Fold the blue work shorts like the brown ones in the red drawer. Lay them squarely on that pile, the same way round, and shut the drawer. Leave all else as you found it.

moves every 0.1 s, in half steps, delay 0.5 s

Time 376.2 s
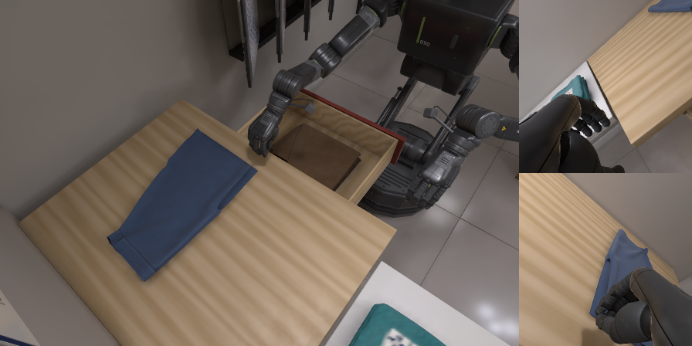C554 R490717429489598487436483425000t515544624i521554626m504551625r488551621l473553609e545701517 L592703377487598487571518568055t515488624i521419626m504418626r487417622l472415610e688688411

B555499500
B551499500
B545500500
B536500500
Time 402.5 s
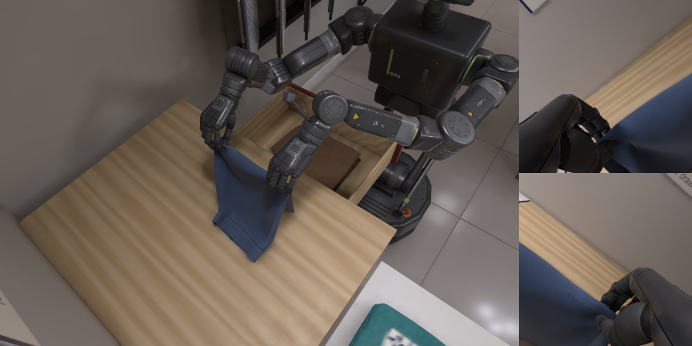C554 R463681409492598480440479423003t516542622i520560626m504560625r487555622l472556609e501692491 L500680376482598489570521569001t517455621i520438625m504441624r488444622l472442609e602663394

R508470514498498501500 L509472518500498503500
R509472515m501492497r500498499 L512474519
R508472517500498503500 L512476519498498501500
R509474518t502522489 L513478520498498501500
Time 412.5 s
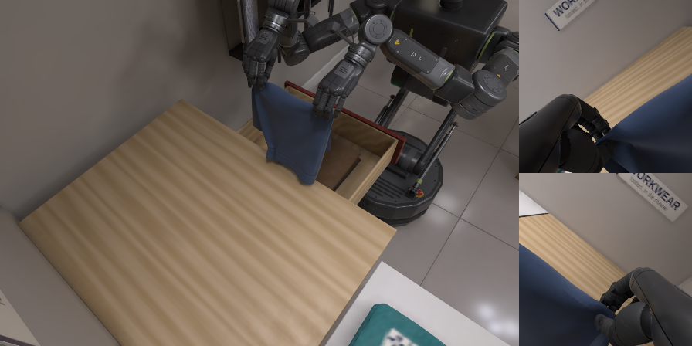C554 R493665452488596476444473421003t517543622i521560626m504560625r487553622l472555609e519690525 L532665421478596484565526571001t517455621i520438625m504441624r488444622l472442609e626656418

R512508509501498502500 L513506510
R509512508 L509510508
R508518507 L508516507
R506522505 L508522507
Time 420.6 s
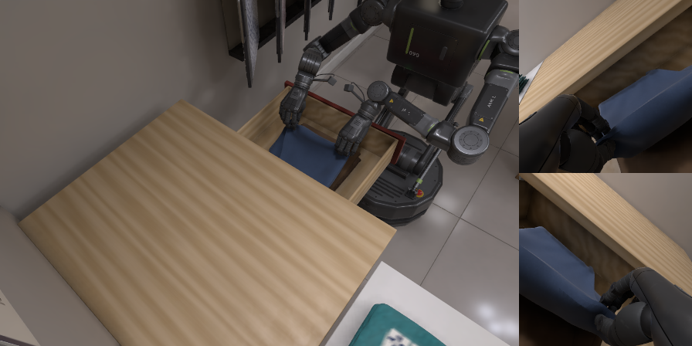C554 R518742482494598482444482419003t517543622i521560626m504560625r487553622l472555609e549733579 L558743450484598492566517573001t517455621i520438625m504441624r488444622l472442609e637703415

R516516518505498496500 L516518518505500496500
R516518518505500496500 L516516518505500496500
R516518518505500496500 L516518518505500496500
R516518518505500496500 L516516518505502496500
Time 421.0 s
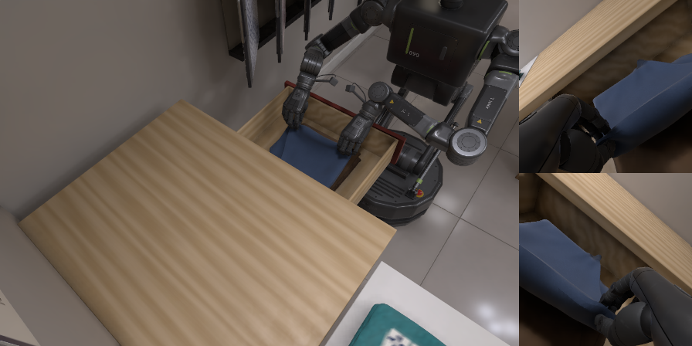C554 R521746485497599485443486419003t517543622i521560626m504560625r487553622l472555609e550733582 L560746453486599494567514573001t517455621i520438625m504441624r488444622l472442609e638706416

R516516518505498496500 L516518518505502496500
R517518519506500495500 L518518517505500496500
R517516519506500495500 L516518518505500496500
R518516517505500496500 L516516518505500496500
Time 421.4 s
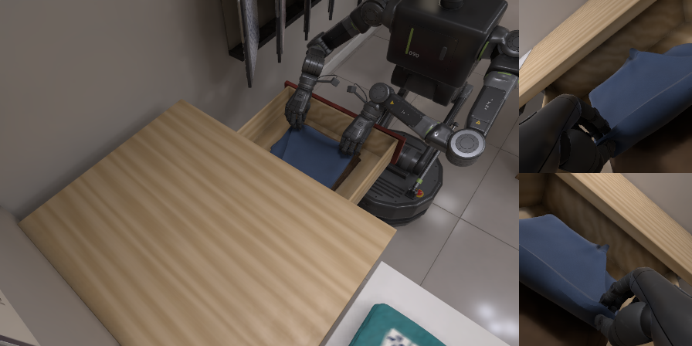C554 R524750488499599488443490418003t517542623i521560626m504560625r487553622l472555609e553733585 L563750457489599498567509574001t517455621i520438625m504441624r488444622l472442609e638708417

R517514515505498496500i499481493 L516514518505500496500
R514514515505500496500 L515512516505500496500
R510508513m500491496 L511508511e501502502
R509506508502500499500t502524488r500499500 L509506508503500498500e500498500
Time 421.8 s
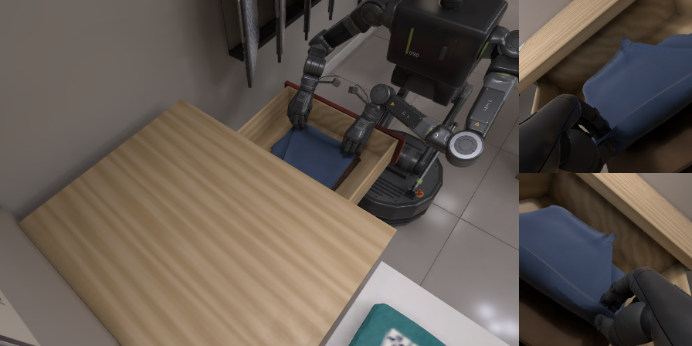C554 R527754492503600492443495418003t517542623i521560626m504560625r487553622l472555609e555732589 L566754461492600501568505573001t517456621i520439625m504441624r488444622l472442609e639711418

hold
hold
hold
hold
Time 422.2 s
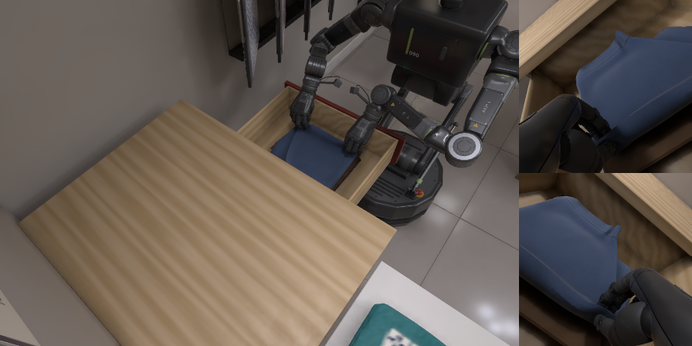C554 R530757495505600495444499417003t517542623i523559626m504560625r487553622l472555609e557732591 L569757464494600504568501573001t517456621i520439625m504441624r488444622l472442609e640713419

R504498502t502525488 L504500502
R505500504 L505500504
R506502505 L508502507
R505504506l500499500 L508504507
R506504505 L509504508
R505502504 L508504507
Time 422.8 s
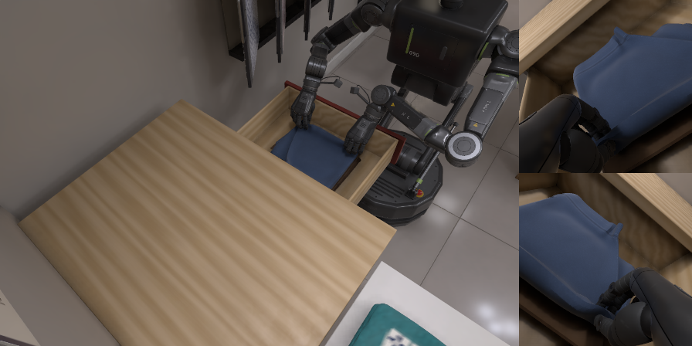C554 R531758496505600495444499417003t517542623i523559626m504560625r487553622l472555609e558731592 L570758465495600505568500573001t517456621i520439625m504441624r488444622l472442609e640713420

R505502504 L506502505
hold
R504500502
L503498500
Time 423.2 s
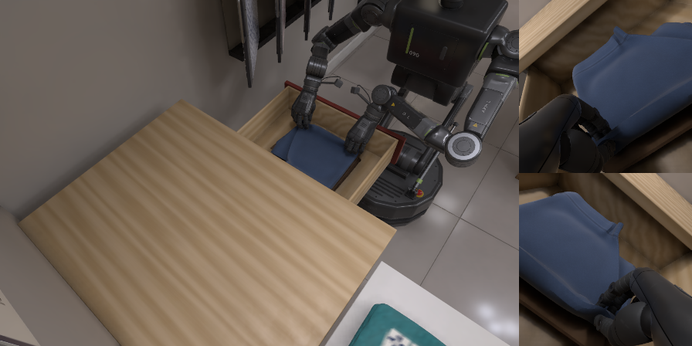C554 R531759497505600495444499417003t517542623i523559626m504560625r487553622l472554609e559731594 L571759466495600505568500573001t517456621i520439625m504440624r488444622l472442609e640714420

hold
hold
Rt501522490i497484494m500492497l500501500 Lt501484493i500515495m500506498r499500500l500499501
Rt500509496i497492496m500497498r500505500l500506500 Lt500496498i501508497m500501499r500497500l500496501
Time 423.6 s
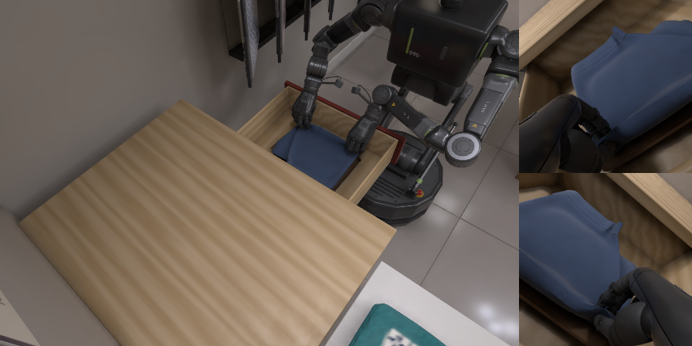C554 R532760497505600495444499417003t517542623i523559626m504560625r487553622l472554609e560731594 L571760467495600505568500573001t517456621i520439625m504440624r488444622l472442609e640715420

Rt498493501i498502499m500503500r500510500l500507500 Lt498510502i501500499m500497500r500493500l500492500
Rt499488501i499505499m500505500r501510500l500510500 Lt498514503i501497500m500495501r500492500
Rt499487501i499506499m500505500r501507500 Lt498514503i500496501l500495500
Rt499490501i500505500l500506500 Lt499509502
Rt500497500i500502500m500501500 Lt500503500
Rt500501500
Rt500496500i500505500m500506500r500507500l500506500 Lt500503500i500496500m500496500r500496500l500495500
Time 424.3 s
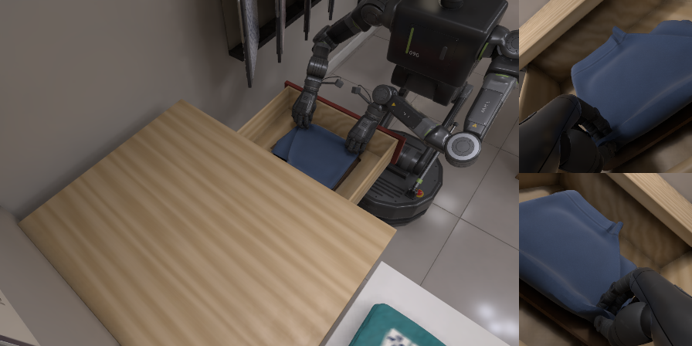C554 R532760498505600495444499417008t516538623i521560625m504561625r487560622l472560609e560731594 L572760467495600505568500573007t516461622i521439624m504439624r488439622l472437609e640715420

Rl500506500 Lt500505500i500494500m500494500r500494500l500494500
R503494500t500495500i500505500l500506500 L500496500t500504500i500496500m500495500r500495500
R503492500m500502500r500503500 L500492500t500504500i500497500m500496500r500497500l500496500
R502492499 Lt500502500i500498500
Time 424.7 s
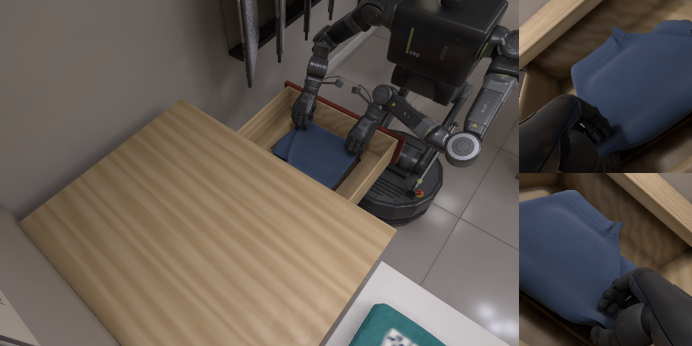C554 R532760498505600495444499417023t515528624i521565625m504565625r488564622l473567609e560731594 L572760467495600505568500573021t515472624i521435626m504435626r487435622l472434609e640715420

L503494500
R502496499
hold
hold
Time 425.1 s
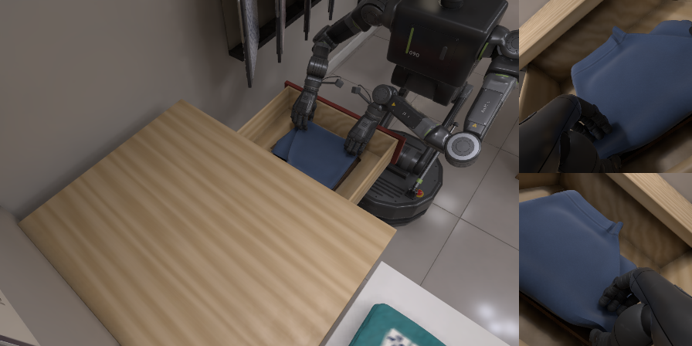C554 R532759498505600495444499417033t515523624i521571625m504571625r488571622l473573609e560731594 L571759467495600505568500573031t515476624i521430626m504430626r487429622l472427610e640715421

hold
hold
L502500499
hold
hold
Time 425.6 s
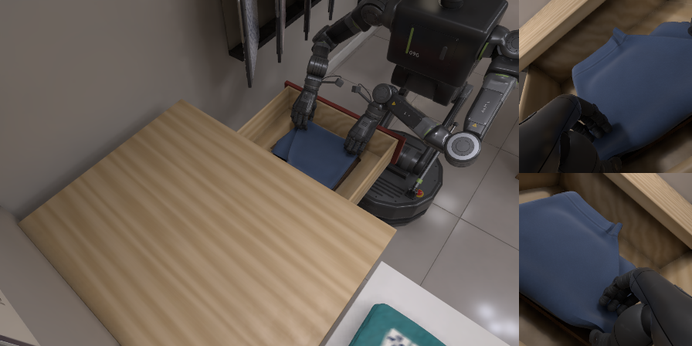C554 R532759497505600495444499417034t515523624i521571625m504571625r488572622l473574609e559731594 L572759467495600505568500573034t515478624i521429626m504428626r487429622l472426610e640714420

hold
R500486500t500499500m500501500 L502486499r500499499
R500472500i500501500r500501500l500501500 L500470497t500501500i500499500
R500454497 L500452497
R504446495t500499500i500501500m500501500l500501500 L502444496m500499500r500499500l500499500e487474490
R502438493 L502440493t500501500
R503440490t500498500i500501500m500501500r500501500l500501500 L504440489t500501500i500499500m500499500r500499500l500498500
R505440486 L506440485
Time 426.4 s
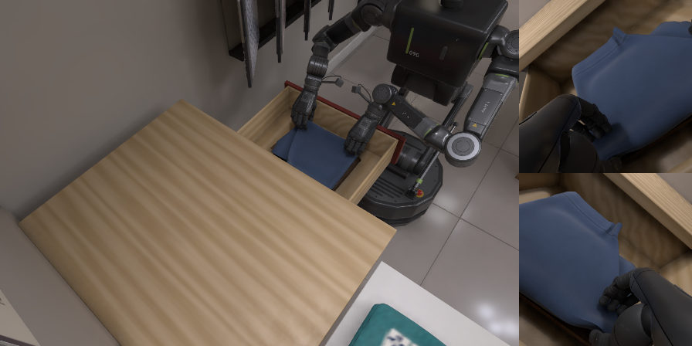C554 R532757498505600495444499417034t515522624i521571625m504571625r488572622l473574609e558730594 L572758467495600505568500573034t515478624i521429626m504428626r487428622l472426610e640714420

R507442480i500501500m500501500l500501500 L510442480t501502500m500499500r500498500e497456477
R509442475 L510444474e499430466
R509444473i500501500r500501500l500501500 L512444470i500499500m500499500e502414460
R509450473 L512450470e509420463
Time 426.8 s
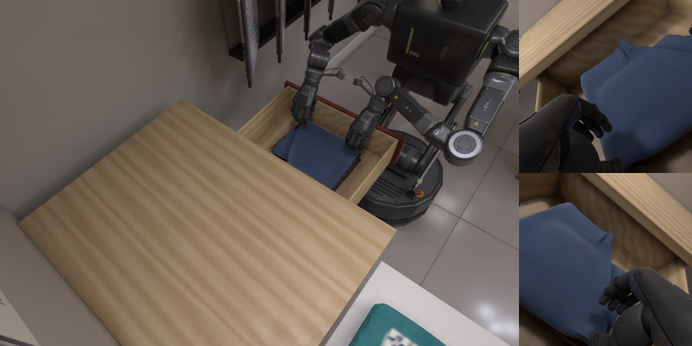C554 R532749497505600495444499417036t515522624i521572625m504572625r488573622l473575609e554729592 L571748466495600505568500573036t515478624i521428626m504428626r487427621l472425610e638710419

R510456474 L514456472e514432469
R509466478 L510466477e514454479
R508476484 L508476484e513476487
R505486491 L505488491e508492494
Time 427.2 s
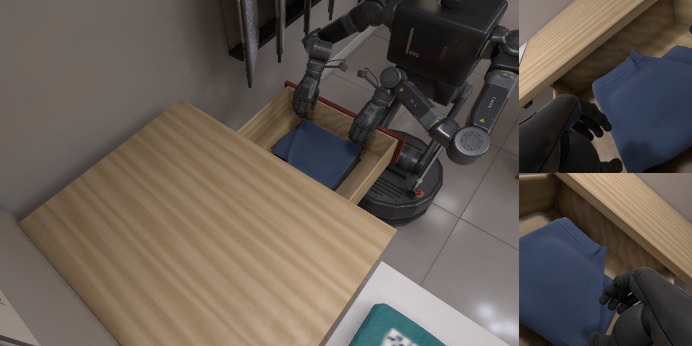C554 R533736493505600495444499417038t514520624i521573625m504574625r488574622l473576609e543727582 L573736461495600505568500573038t515480624i521427626m504427626r487426621l472424610e638697412

hold
L503498500
hold
hold
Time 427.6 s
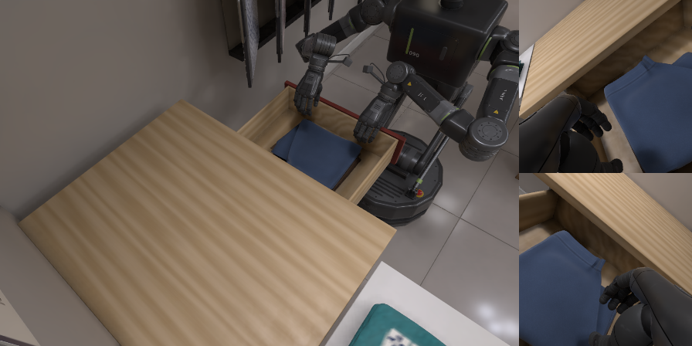C554 R534729488505600495444499417039t514520624i521574625m504574625r488575622l473576609e539726574 L575729456495600505568500573039t515480624i521426626m504426626r487425621l472424610e640688408

hold
L509498508t500499500i500501500m500501500r500501500l500501500e496492501
L516498518t500497500i500504500m500504500r500502500l500502500e490484503
L526500528497500500500t500496499i500503499m500502499r500504500l500504500e481474505
L533502533496498498500t500490498i500506499m500503499r500507500l500507500e475468510
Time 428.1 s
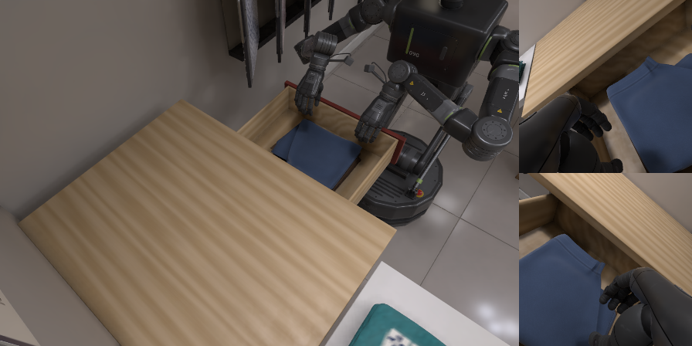C554 R534727487505600495444499417039t514520624i521574625m504574625r488575622l473576609e538726572 L575727455495600505568500573039t515480624i521426626m504426626r487425621l472424610e641687407

L537504538496498495500t500496500i500505500m500505500r500503500l500503500e470464513
L537504538498498497500r500504500l500505500e468462517
L535506536498498497500t500500501i500504500m500504500r500504500l501506500e467464520
L535508536498498497500t500498501i500505500m500505500e466466521
L532508536496498495500t500497500i500505500m500505500r500504500l500506500e462466527
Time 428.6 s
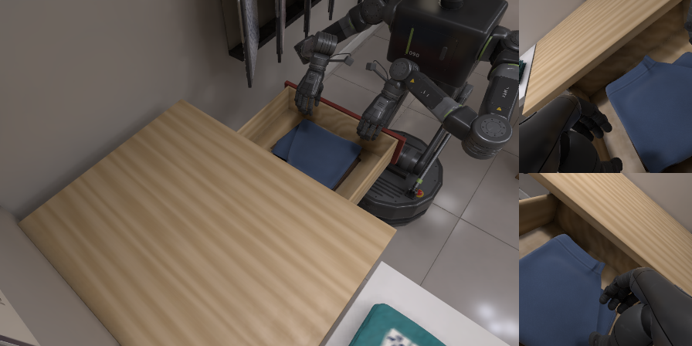C554 R534727487505600495444499417039t514520624i521574625m504574625r488575622l473576609e538726572 L578727458495600504568500573034t515478624i521429625m504429625r487427621l472426610e639684408

L534510537t500496500i500504500m500505500r500504500l500506500e460468531
L534510537498498497500t500495500i500505500m500505500r500504500l500506500e462472532
L537514538i500505500m500505500r500504500l500506500e464490532
L537516538500498500500t499496500i500505500m500505500r500504500l500506500e466514531
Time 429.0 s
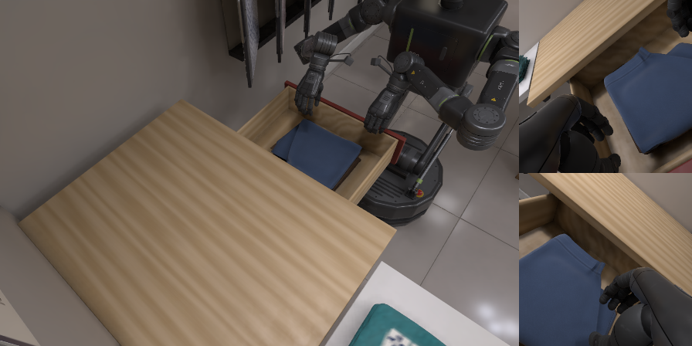C554 R534727487505600495444499417039t514520624i521574625m504574625r488575622l473576609e538726572 L585729466497600502567501575024t515473624i521435625m504434625r487434621l472434610e632675412

L537522538t499495500i500505500m500505500r500504500l500505500e471544528
L530524530500498500500t500495500i500505500m500505500r500505500e480564523
L523528523t500495500i500505500m500505500r500505500e490566520
L517534515t500495500r500505500e495556514
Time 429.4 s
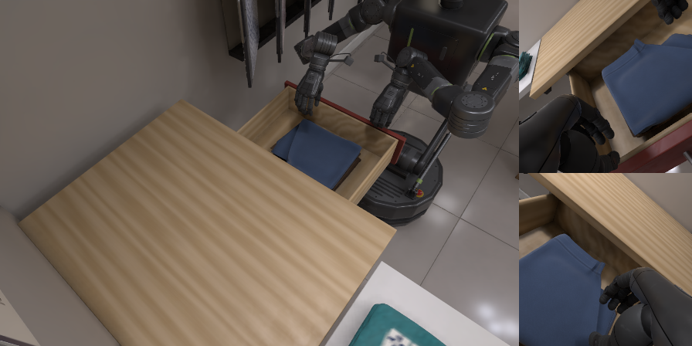C554 R534727487505600495444499417039t514520624i521574625m504574625r488575622l473576609e538726572 L592731473499600500566501575013t516469624i521441625m504440625r487439621l472441610e624670418

L510540510t500495500r500504500e499544511
L508542507t500495498i500504499m501502499e503542508
L504538505t502484494i499509496m501505498e506538505
L504532502t503477490i498514494m501507497e508534501
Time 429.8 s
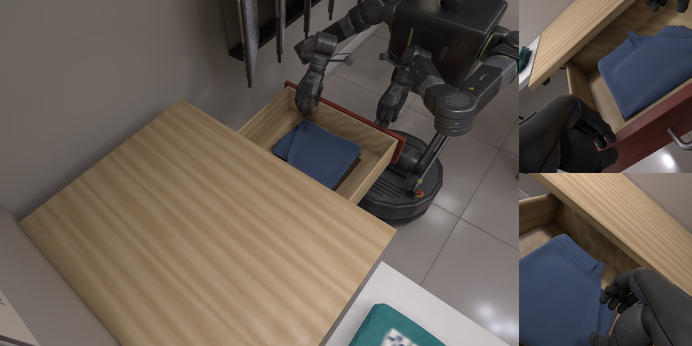C554 R534727487505600495444499417039t514520624i521574625m504574625r488575622l473576609e538726572 L598736480499600500565501576002t515463625i521447626m504447626r487444621l472447610e620681423

L503524500t502482493i499510495m500504498e507528500
L500514497t501491497i500506498m500499500
Lt501499499i502502499m499497501
hold
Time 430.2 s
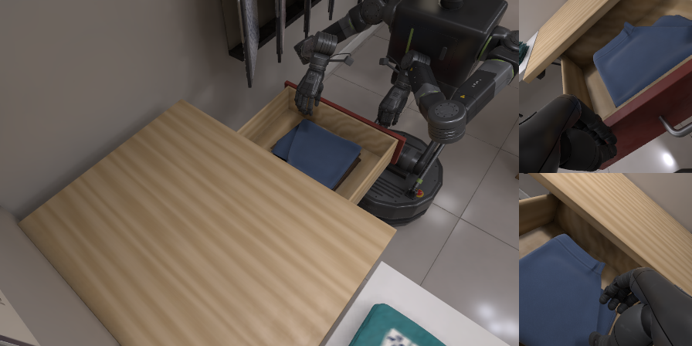C554 R534727487505600495444499417039t514520624i521574625m504574625r488575622l473576609e538726572 L600744482499600500565501576000t515459624i521449626m504450625r487449621l472447610e620689424

hold
hold
L497502490
L488502481498498501500e515502486
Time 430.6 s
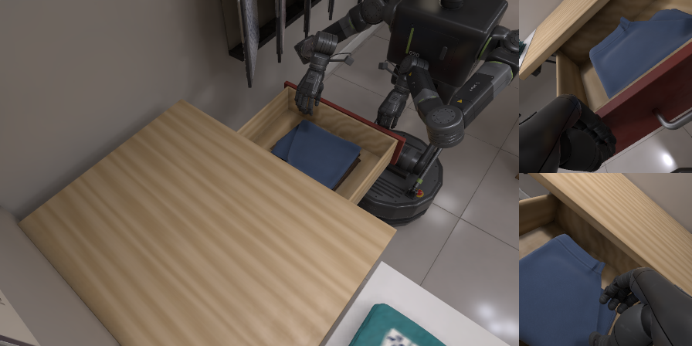C554 R535727487505600495444499417039t514520624i521574625m504574625r488575622l473576609e538726572 L600748483499600499565501576000t515457624i521449626m504453624r487449621l472447610e621693425

L477502470497498502500t500497499e518496481
L471502462495500504500m500497501e517488477
L468502459496500505500e514480476
L467502460495500506500e513480480
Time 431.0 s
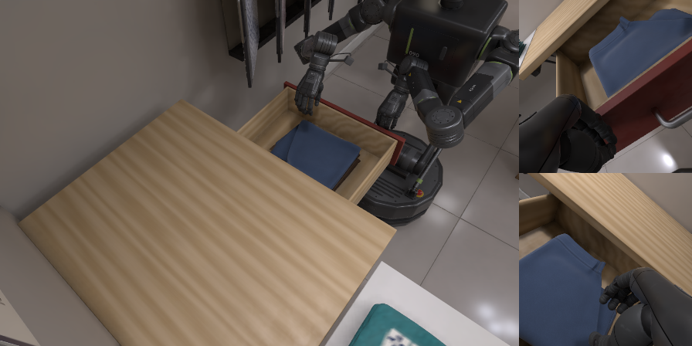C554 R535727487505600495444499417039t514520624i521574625m504574625r488575622l473576609e538726572 L600748482499600499565501576000t515459624i522449625m504453624r487449621l472447610e621693425

L468502464493500508500e507480487
L469504466489500509500
L470504468487500510500
L471504469487500513500
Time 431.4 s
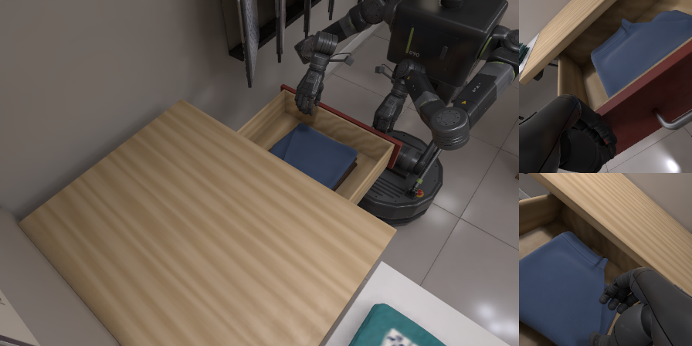C554 R535727487505600495444499417039t514520624i521574625m504574625r488575622l473576609e538726572 L594748476497600496565506576000t515459624i522449625m504453624r487449621l472447610e624691421

L471504469487500513500
L472504471487500513500
L472504471486500511500
L472504471487500513500
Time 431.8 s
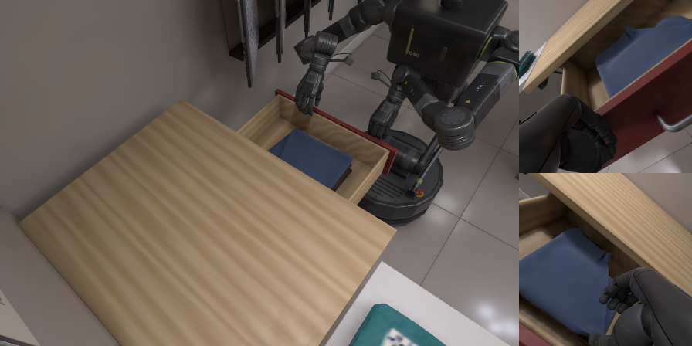C554 R535727487505600495444499417039t514520624i521574625m504574625r488575622l473576609e537726572 L588749470491599489564515576000t515459624i522449625m504453624r487449621l472447610e624688420

L472504471487500513500
L471506469487500513500
L472506471486500511500t500496499i499503499
L471506469486500511500
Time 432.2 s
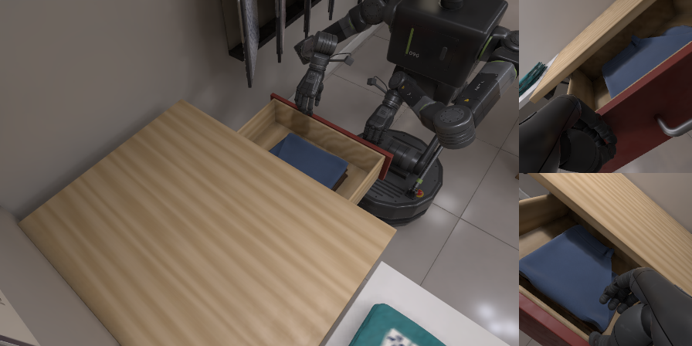C554 R535727487505600495444499417039t514520624i521574625m504574625r488575622l473576609e537726572 L583750464483596479562527574000t515459624i522449625m504453624r487449621l472447610e624687420

L471506469486502511500e504512499
L471506469487502513500e514524495
L471506469487500513500e518532494
L470506468487500513500t500497499e518532497
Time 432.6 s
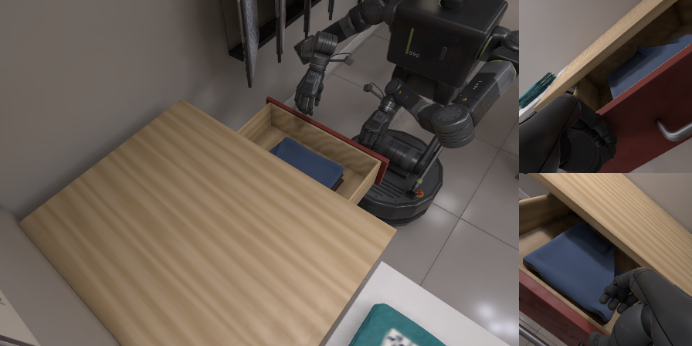C554 R535727487505600495444499417039t514520624i521574625m504574625r488575622l473576609e537726572 L578751459476593472559537571000t515459624i522449625m504452624r487449621l472447610e623687420

L470508468486500511500e518532497
L470510468486500511500e518532497
L470510468489500511500e518534497
L470510465489500511500e520534497
